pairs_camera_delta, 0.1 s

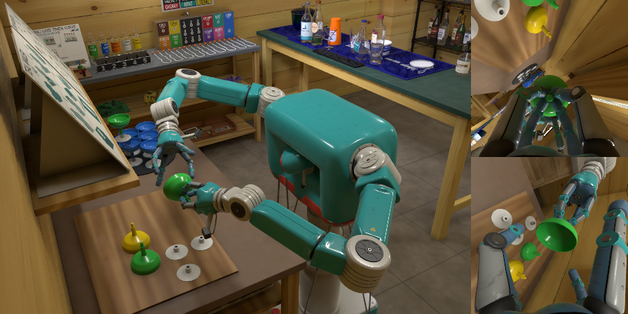R -173 45 1230, 21 88 -44, -77 -13 -62, 100, tips 0 -57 123, 96 0 108, 0 57 123, -94 0 110. L -131 107 1159, -74 0 67, -61 43 -67, 11, tips 0 13 122, 12 0 123, 0 -11 122, -11 0 122. Base. Camera 871, -5 -87 -49

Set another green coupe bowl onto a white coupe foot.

R: position x=+1 y=+7 z=-6 rotation rx=-1.0 ry=-0.7 rz=-0.8 grip=+1 thumb thumb_x=+0 thumb_y=-1 thumb_z=+0 index index_x=-1 index_y=+0 index_z=+0 middle middle_x=+0 middle_y=+1 middle_z=+0 ring ring_x=-3 ring_y=+0 ring_z=-3 | L: grip=-11 thumb thumb_x=+0 thumb_y=-9 thumb_z=-4 index index_x=-13 index_y=+3 index_z=-7 middle middle_x=+2 middle_y=+8 middle_z=-5 ring ring_x=+9 ring_y=+3 ring_z=-5
